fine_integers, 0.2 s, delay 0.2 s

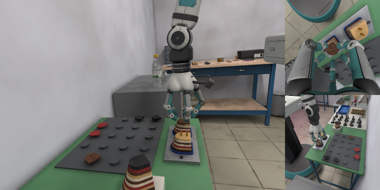R 415 -60 78, 0 0 -100, 100 -2 0, 49, tips 0 -33 147, 31 -10 146, 19 26 147, -19 26 146, -31 -10 146. Base. Camera 417 496 303, 23 -94 -26, -97 -21 -9
41489,-5983,7835,-22414,-21953,43,4914,0,-3280,14665,3070,-991,14634,1918,2613,14656,-1891,2645,14636,-3075,-982,14638,0,0,0

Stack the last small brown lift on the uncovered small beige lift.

46741,-2569,10526,-23630,-20677,42,5061,0,-3342,14665,3101,-1020,14632,1941,2640,14654,-1912,2674,14634,-3107,-1009,14636,-6,1,0
